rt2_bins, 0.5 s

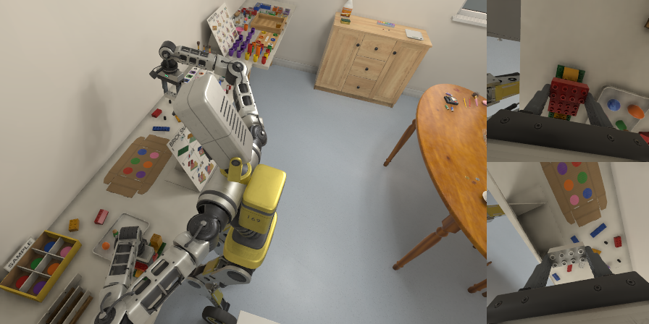R 490 -369 1123, 0 0 -100, 99 -13 0, 62. L 278 276 844, 0 0 -100, 100 7 0, 64. Base. Camera -122 568 1892, 16 -65 -74, -93 -34 10

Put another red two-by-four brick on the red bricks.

0 128 128 128 128 128 128 133 128 128 140 128 128 128 82 128 128 128
